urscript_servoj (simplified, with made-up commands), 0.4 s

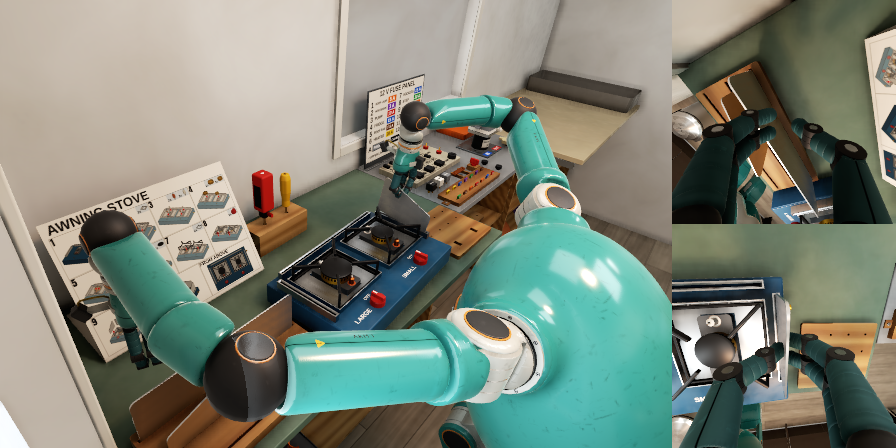R joints 136 90 -88 119 -77 95 -30, 464 -289 169, 11 -14 -98, -7 -99 13, 0, tips 0 -6 144, 12 8 146, -12 7 146. L joints 122 86 -84 72 -75 99 -21, 560 444 152, -6 -2 -100, 82 -57 -4, 16, tips 0 17 145, 12 -16 146, -12 -16 147. Torso joints 347. Base. Camera 47 699 752, 44 -71 -55, -83 -56 5
right: servoj([2.3717, 1.5710, -1.5324, 2.0732, -1.3515, 1.6495, -0.5195])
right: rq_move(255)
right: set_thumb([0.000, -0.006, 0.144])
right: set_index([0.012, 0.008, 0.146])
right: set_middle([-0.012, 0.007, 0.146])
left: servoj([2.1326, 1.5016, -1.4716, 1.2484, -1.3048, 1.7269, -0.3730])
left: rq_move(223)
left: set_thumb([0.000, 0.017, 0.145])
left: set_index([0.012, -0.016, 0.146])
left: set_middle([-0.012, -0.016, 0.147])
set_torso([0.347])
set_base([0.000, 0.000, 0.0000])

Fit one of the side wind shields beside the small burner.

right: servoj([2.3554, 1.5555, -1.5349, 2.0447, -1.3158, 1.6652, -0.5388])
right: set_thumb([0.000, 0.025, 0.122])
right: set_index([0.012, -0.018, 0.131])
right: set_middle([-0.012, -0.020, 0.129])
left: rq_move(222)
left: set_thumb([0.000, 0.016, 0.146])
